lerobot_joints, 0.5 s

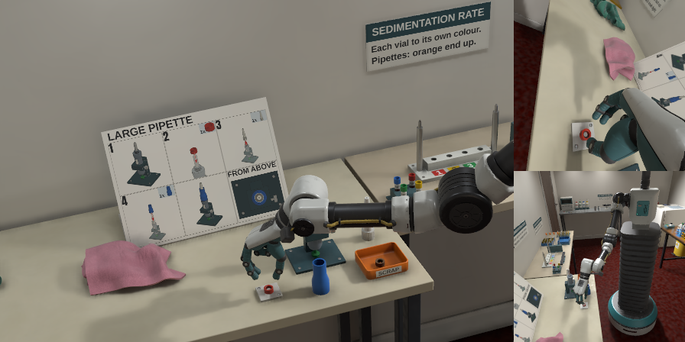R joints 35 6 52 -1 -50 10, 626 -307 858, 0 0 -100, 98 -19 0, 30, tips 15 25 124, 24 69 125, 6 70 126, -10 40 66, -21 39 60. Torso joints 454. Base. Camera 384 1065 1910, 15 -86 -50, -99 -12 -10
{"j1.pos": 34.9, "j2.pos": 5.9, "j3.pos": 52.1, "j4.pos": -1.1, "j5.pos": -50.4, "j6.pos": 9.5, "grip.pos": 31, "thumb_x.pos": 15.3, "thumb_y.pos": 24.7, "thumb_z.pos": 123.9, "index_x.pos": 24.1, "index_y.pos": 68.9, "index_z.pos": 125.1, "middle_x.pos": 6.0, "middle_y.pos": 69.7, "middle_z.pos": 125.5, "ring_x.pos": -9.8, "ring_y.pos": 40.2, "ring_z.pos": 65.7, "little_x.pos": -21.5, "little_y.pos": 39.4, "little_z.pos": 59.6, "t1.pos": 454.3, "forward.pos": 0.0, "left.pos": 0.0, "turn_left.pos": 0.0}

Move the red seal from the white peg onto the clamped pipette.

{"j1.pos": 35.9, "j2.pos": 5.8, "j3.pos": 45.1, "j4.pos": -1.3, "j5.pos": -44.5, "j6.pos": 9.7, "grip.pos": 31, "thumb_x.pos": 15.4, "thumb_y.pos": 24.5, "thumb_z.pos": 123.9, "index_x.pos": 24.1, "index_y.pos": 68.8, "index_z.pos": 125.1, "middle_x.pos": 5.9, "middle_y.pos": 69.8, "middle_z.pos": 125.5, "ring_x.pos": -9.8, "ring_y.pos": 40.2, "ring_z.pos": 65.8, "little_x.pos": -20.7, "little_y.pos": 39.5, "little_z.pos": 59.7, "t1.pos": 454.3, "forward.pos": -0.1, "left.pos": 0.0, "turn_left.pos": 0.0}
